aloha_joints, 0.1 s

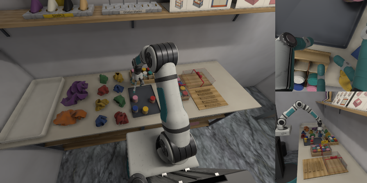R joints -7 42 93 -1 42 -40, 648 76 112, 5 0 -100, 67 74 3, 57, tips 0 -37 146, 113 -37 129, 21 30 147, -21 29 146, -112 -37 129. Torso joints 737. Base. Camera 16 176 853, 58 -9 -81, -16 -99 0
[-0.131, 0.727, 1.626, -0.011, 0.736, -0.698, 0.36, 0.000, -0.037, 0.146, 0.113, -0.037, 0.129, 0.021, 0.030, 0.147, -0.021, 0.029, 0.146, -0.112, -0.037, 0.129, 0.737, 0.000, 0.000, 0.000]

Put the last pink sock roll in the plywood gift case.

[-0.158, 0.668, 1.738, -0.012, 0.697, -0.835, 0.36, 0.000, -0.037, 0.146, 0.112, -0.036, 0.130, 0.021, 0.030, 0.147, -0.021, 0.029, 0.146, -0.112, -0.037, 0.129, 0.737, 0.000, 0.000, 0.000]
